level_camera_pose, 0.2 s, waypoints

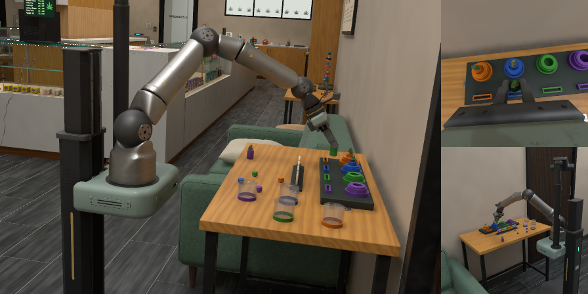R 412 369 1566, 56 82 -13, -22 0 -98, 25. Base. Camera 488, 1 25 97, 100 -6 0
R603592642556582487478500402025 B500500500

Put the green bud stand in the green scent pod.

R607590629556582487477500403020
